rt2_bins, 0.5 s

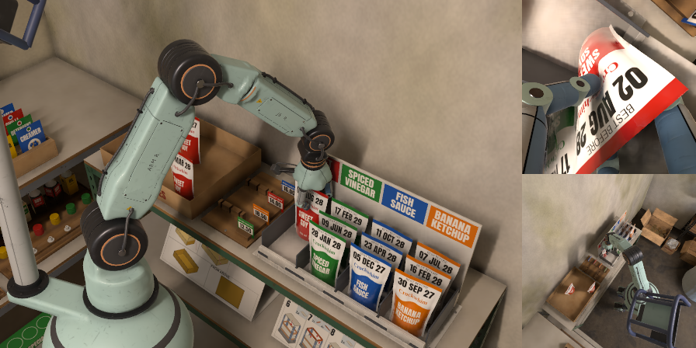R 360 -325 132, 14 4 -99, 95 -29 13, 11, tips 0 -17 146, 8 5 147, -12 5 146. Base. Camera -719 -572 1146, 72 26 -64, 33 -94 -1

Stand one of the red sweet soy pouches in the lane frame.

0 129 128 124 128 128 129 255 128 128 128 128 128 128 128 128 128 128 128 128
